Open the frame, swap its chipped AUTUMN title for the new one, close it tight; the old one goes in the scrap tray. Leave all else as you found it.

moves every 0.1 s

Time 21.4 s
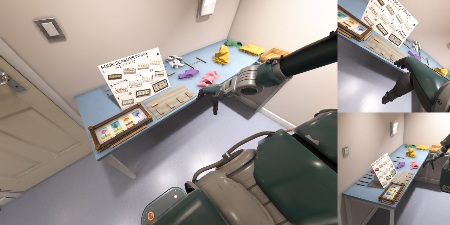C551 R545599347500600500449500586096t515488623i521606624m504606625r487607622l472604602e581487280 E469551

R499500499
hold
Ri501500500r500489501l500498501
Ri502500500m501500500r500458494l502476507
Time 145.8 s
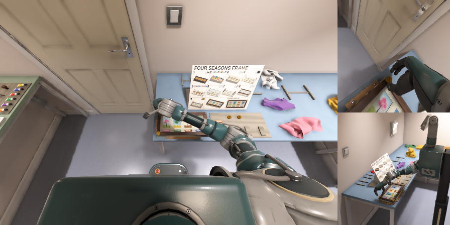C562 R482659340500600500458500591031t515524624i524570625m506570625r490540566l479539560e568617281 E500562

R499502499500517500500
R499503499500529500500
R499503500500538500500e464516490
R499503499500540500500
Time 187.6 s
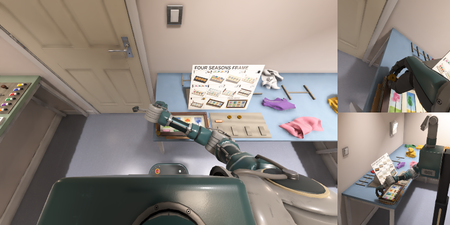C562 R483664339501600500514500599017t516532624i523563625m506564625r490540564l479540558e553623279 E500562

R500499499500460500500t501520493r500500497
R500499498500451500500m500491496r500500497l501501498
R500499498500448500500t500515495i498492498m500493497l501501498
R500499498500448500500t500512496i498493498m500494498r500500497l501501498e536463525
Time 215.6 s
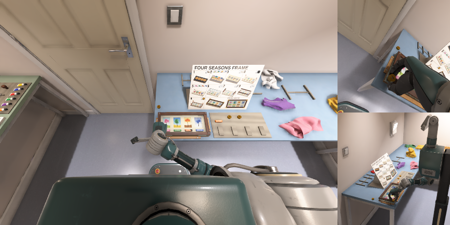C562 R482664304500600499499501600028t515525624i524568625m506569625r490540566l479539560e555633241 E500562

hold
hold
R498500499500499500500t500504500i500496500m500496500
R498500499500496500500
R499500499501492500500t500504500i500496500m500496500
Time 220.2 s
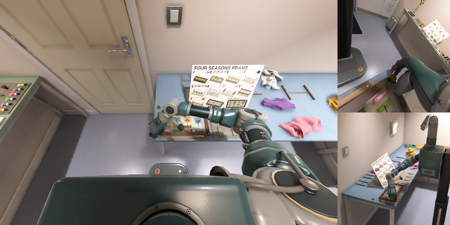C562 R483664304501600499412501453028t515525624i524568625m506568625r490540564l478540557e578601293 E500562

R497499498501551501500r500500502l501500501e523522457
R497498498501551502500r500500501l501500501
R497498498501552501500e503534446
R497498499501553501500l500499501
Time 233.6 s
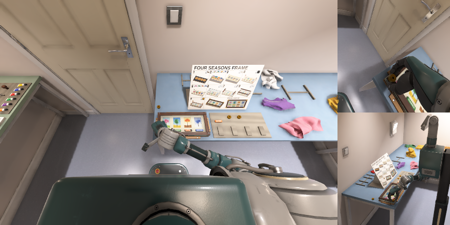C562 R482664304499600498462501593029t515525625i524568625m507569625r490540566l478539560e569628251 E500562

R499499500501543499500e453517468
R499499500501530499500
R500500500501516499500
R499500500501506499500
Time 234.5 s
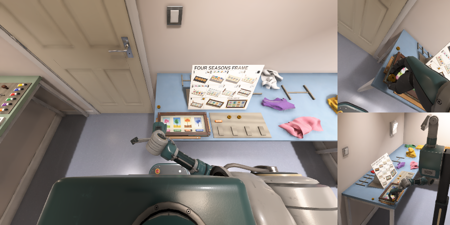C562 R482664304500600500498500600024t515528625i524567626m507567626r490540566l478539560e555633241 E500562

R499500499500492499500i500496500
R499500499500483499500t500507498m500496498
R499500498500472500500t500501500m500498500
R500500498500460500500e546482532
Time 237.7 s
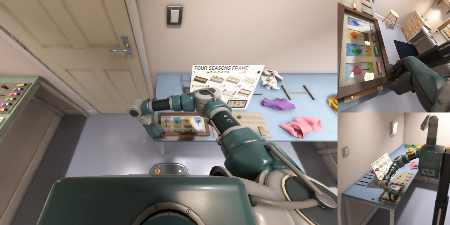C562 R483664305500600500574499432026t515527624i524569625m507567625r490540566l478539560e537591312 E500562

R500501498500525501500
R500500498500538501500e525508495
R501499497500548500500
R501499497500553500500
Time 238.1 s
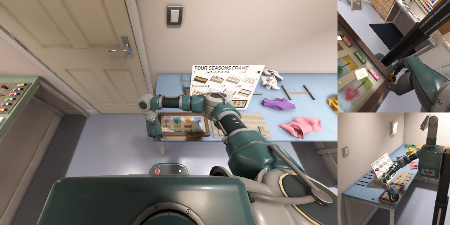C562 R483664305501600500522500402029t515525624i524569625m507569625r490540566l478539560e546594310 E500562

R501499498500554501500
R500500498500554501500e547509481
R500500497500553501500
R499499497500553501500
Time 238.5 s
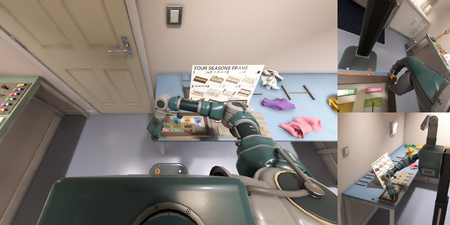C562 R484664304501600500445500417029t515525624i524569625m507569625r490540566l478539560e565599302 E500562

R498499498500554501500
R498499498500554501500
R498499497501553501500
R497499497501552501500
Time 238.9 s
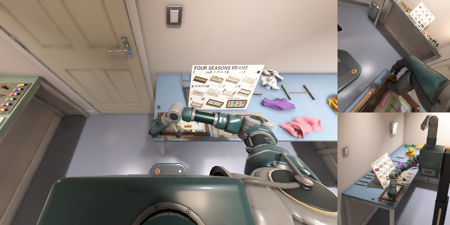C562 R483664304501600500402501482029t515525624i524569625m507569625r490540566l478539560e581603288 E500562

R496498498500552501500
R496498498501552501500
R497499499501553501500
R497499500501554501500
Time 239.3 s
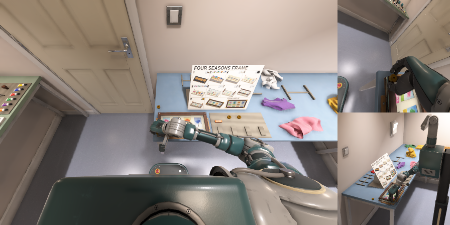C562 R482664304500600498417501556029t515525624i524569625m507569625r490540566l478539560e583615269 E500562

R497499500501555500500
R497499501501555500500
R498499501501553500500e447528456
R499499500501542499500
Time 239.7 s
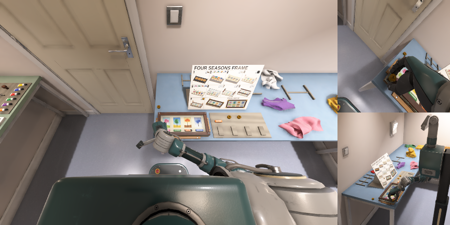C562 R482664304499600499481501598029t515525624i524569625m507569625r490540566l478539560e565630248 E500562

R499499500501528499500
R499499500501515499500
hold
hold
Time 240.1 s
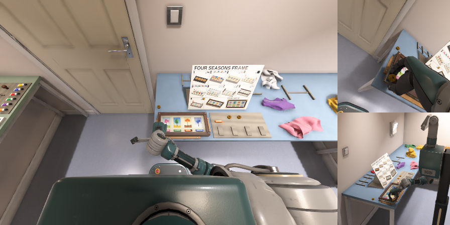C562 R482664304499600500500500600029t515525624i524569625m507569625r490540566l478539560e556633243 E500562

hold
Rt500502500i500498500m500498500
R499501499500498500500t500505500i500495500m500495500
R499501499500496500500
R499500499500493500500t500501500i500499500m500499500
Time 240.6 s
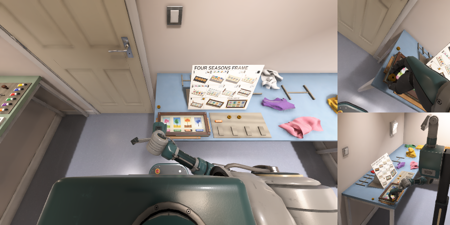C562 R482664304500600500497500600022t515529624i524565625m507566626r490540566l478539560e556632243 E500562

R499500499500483499500t501507498i499497499m499497498r500500499l501500499
R499500498500471499500t502515495i499493498m499493497r500500497l501500497e534489521
R499500498500459500500t502521493i498490497m499490496
R499499498500451500500t501511496i499495498m500493497r500500497
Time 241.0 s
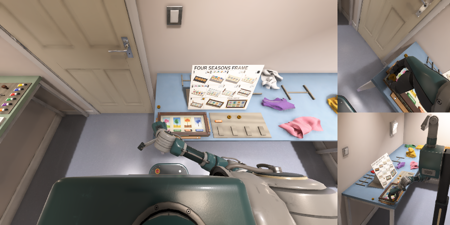C562 R482665304501600500457500590016t516533623i523563625m505566625r490540563l479540557e569628252 E500562

R499499497500448500500t500514496i499493498m500490497r500500497l501500498
R499500497500448500500t500516495i499492498l501500498
R500500498499448501500t501519494i499491498m500488496r500500497l500500498
R500500498499448500500t501517494i499493498m501490496l500500498
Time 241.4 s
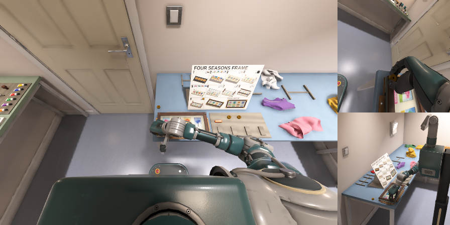C562 R482664304501600501406500534015t516533623i523561625m505565625r490540560l479540555e583613273 E500562

R500500499499449500500t501519493m501489496r500501497l500500498
R500501499499450500500t500516494i499495498m501491496l500501498
R500501499499449500500t500515495r500501498l500501498
R500501499499448500500t499515495e470490531
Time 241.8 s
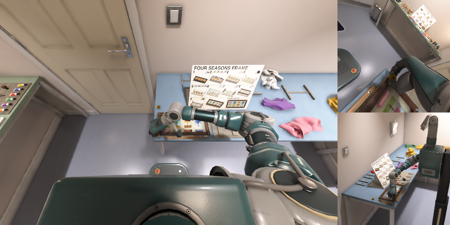C562 R483664304500600501408501460015t516533623i523561624m506565625r490541557l479540552e580600293 E500562

R499501499499447499500t499517494i499494498m499490496r499501499l500501499
R499501499499447499500t499519493i499493498
R499501499500447499500r500501499l500501499
R498501499500447499500t499520493i499492498m500489496r500501499
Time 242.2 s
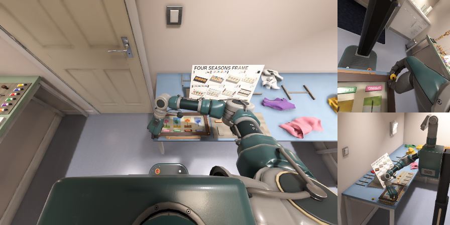C562 R483664305499600500464500407015t516533623i523561624m505564624r490542556l478541551e563597304 E500562

R498501499500447499500
R498501498500447499500e454489516
R498501498500447498500t499518494i499494498m500490497r500501500
R497500498500448498500t498516494i499496498m501492497
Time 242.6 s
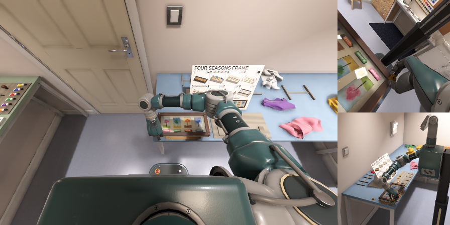C562 R483664305499600500541500409015t516533623i523561625m505564625r490543556l478542551e545592311 E500562

R498500498500459499500t498513495m501493497
R498500498500472499500t497512496i500497499
R499500497501485499500t498514495
Rt500520493i499494498m499490496
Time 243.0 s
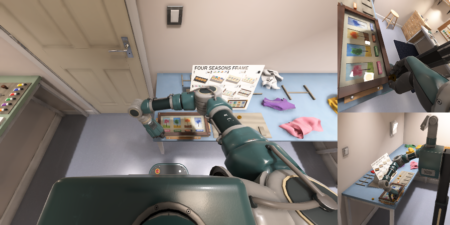C562 R483664305500600499576500435016t515532623i524561624m507565625r490543556l478542551e537589313 E500562

R499500497500499500500i499493498m499489496
Rt500522492i498492498m499487496
Rm500487495
R499500497
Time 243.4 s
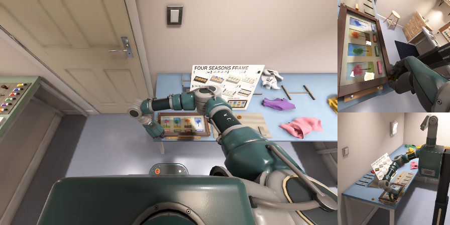C562 R483664305500600500577500436015t515533623i523561625m506564625r490543556l478542551e536589313 E500562

R499499497t500520493i499494498m500489495
Rt499517494i499495498m499490496
R499497497t499515495i500496499m499491497
R499496497t499513496i500497499m500492497
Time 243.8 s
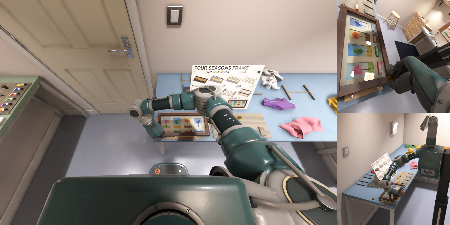C562 R483663305500600500577500436015t515532623i523561625m506565625r490543556l478542551e537589313 E500562

R499496497
R499497498t499510497i499498499m500493497
Rt499511497
R499499499t499507498i499500500m500494498
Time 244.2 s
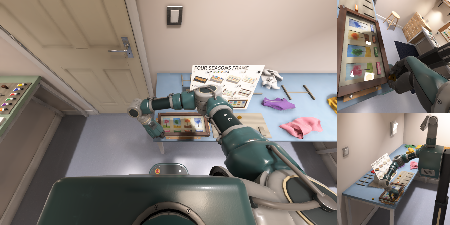C562 R483662305500600500577500436016t514532623i524561625m506565625r490543556l478542551e537589313 E500562

Rt499510497i500498499m500492497
Rt500511497
hold
Rt500513496i499497499m499491496
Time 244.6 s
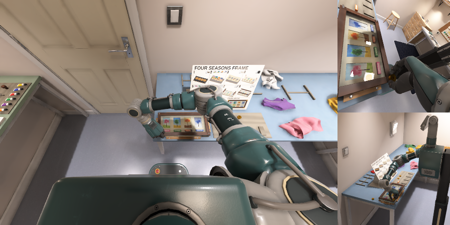C562 R483662305500600500577500436016t514532624i524561624m507565625r490543556l478542551e537589313 E500562

R499499499t500512497
R499496500500501500500t500510497i499498500m500492497
R500492502500504500500t500509497i500499500
R500493506500512500500t500508498m500493498e506496502
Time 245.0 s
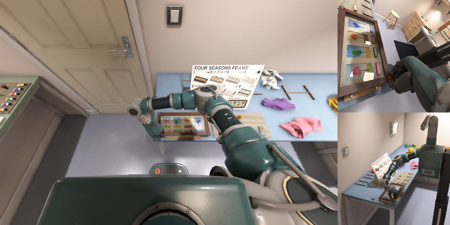C562 R483660306500600499575500434016t514532624i524562625m506565625r490543556l478542551e537588314 E500562

R500497511500522500500e509499501
R500500516500530500500t500507498e513503499
R500500519500535500500t500508498m500493497e516505497
R499499520500538500500e518504497
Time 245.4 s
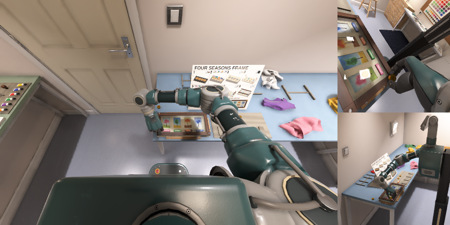C562 R483659312500600500542500409016t515532624i524562625m506565626r490543556l478542551e543589313 E500562

R499500520500539500500t500509497
R499500520500538500500t500510497m500492497
R499499520501538500500t500511497i499498500
R499499520501538501500
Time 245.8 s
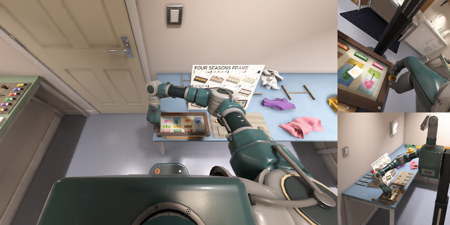C562 R483659321501600499484500401016t515532624i524562625m506565625r490543556l478542551e551591311 E500562

R499500520501538501500e523503494
R499500519500538500500e522502493
R498499520500538501500e522503492
R497499520501538501500
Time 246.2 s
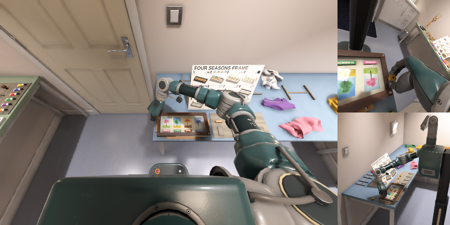C562 R482659331500600499433499426016t515532624i523562625m506565625r490543556l478542551e561592308 E500562

R497499519501538500500
R497500519501538500500
R497500520501538501500
R497499519500538501500e516499493
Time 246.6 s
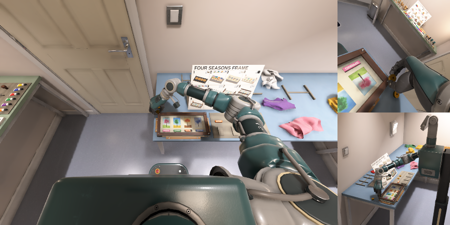C562 R481660340500600499403500475016t515532624i523562625m506565625r490543556l478542551e569594304 E500562

R497499520501538500500
R497499520501538500500
R496499519501538500500
R496499520501538500500
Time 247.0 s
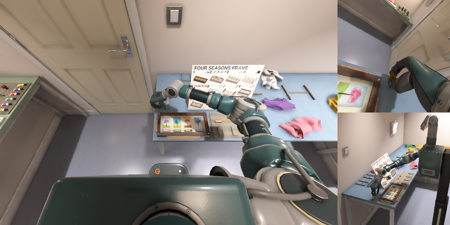C562 R481659349500600499405500532016t515532624i523562625m506565625r490543556l478542551e572594302 E500562

R495500521501538500500
R496500521501538500500
R496499521501539500500
R497499521501539499500
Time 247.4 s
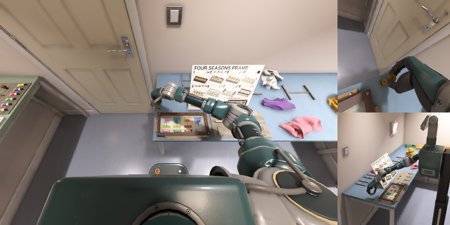C562 R480660359499600499438500579016t515532624i523562625m506565625r490543556l478542551e567602299 E500562

R497500521501538499500
R497502519501537499500e466512500
R497505515500533499500e466508501
R497511511501523499500e472507500
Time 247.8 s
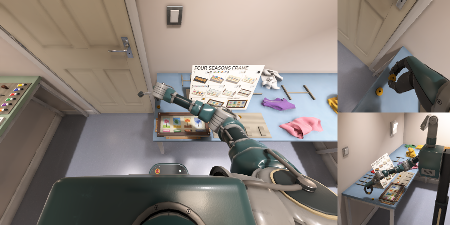C562 R479661368499600499488501599016t515532624i523562625m506565625r490543556l478542551e553607298 E500562

R498519508501512499500e479506499
R499525505500505499500t499508497i500499499m499493497e485505498
R499527501t499507498e489505496
R498522498t499508497e492505496
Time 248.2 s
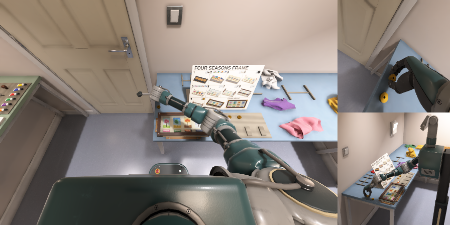C562 R479671370500600499500501600016t515532624i524562625m506565625r490543556l478542551e547610297 E500562

R499513498t500510497e495503498
R499506499t499508498
R499502500501500500500t499506499m501494498
Rt499507498i500499500
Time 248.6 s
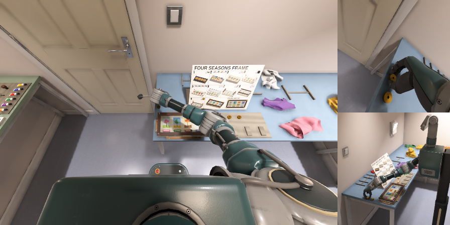C562 R479674370500600500500500600016t515532624i524562625m506565625r490543556l478542551e546611297 E500562

R499501499t500509498m500493498
Rt500510497i500498500
Rt500511497m499492497
Ri499497500m500491497
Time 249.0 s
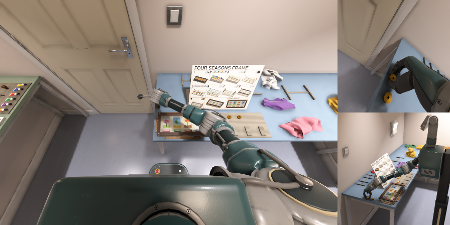C562 R479674370500600500500500600016t514532624i524562625m506565625r490543556l478542551e545611297 E500562

Ri499497499
R499500499
hold
hold
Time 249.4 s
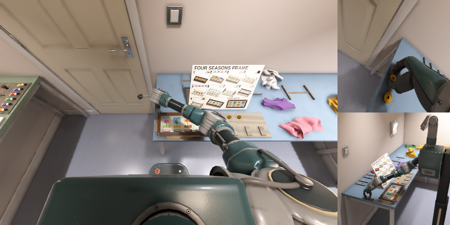C562 R479674370500600500500500600016t514532624i523561625m506565625r490543556l478542551e545611297 E500562

hold
R499499499
hold
hold
Rt501512497i500498500
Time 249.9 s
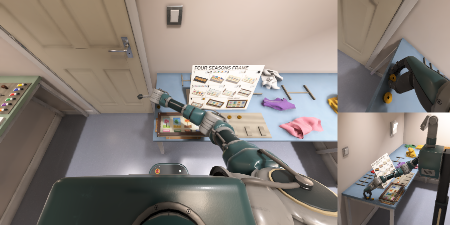C562 R479674370500600500500500600016t514532624i523561625m506565625r490543556l478542551e546611296 E500562

hold
R500500499t500506499i500499500m500495499
R500501499t499500500i500499500m500499500
Rt499499500i500500499m500501500
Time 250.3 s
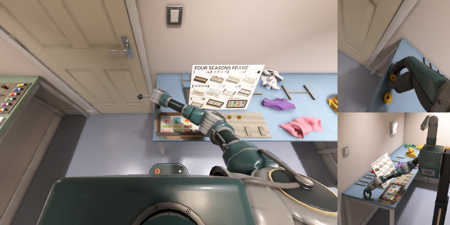C562 R479674370500600500499500600017t515532624i524562625m506565626r490543556l478542551e546611296 E500562

Rt499498500i500502500m500502500
Rt499498500i499503500m500502500
Rt499496500i499503500m500503500
Rt499495500i500503500m500504500
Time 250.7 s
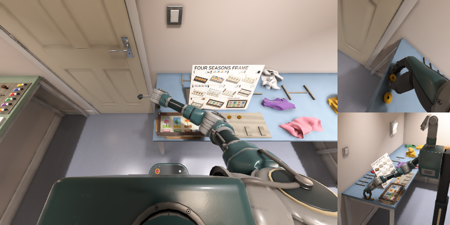C562 R479674370500600500500500600020t515530624i523564625m506567626r490543556l478542551e546611296 E500562

Rt499495500m500504500
Rt499495500
Rm500502500
Rm500502500
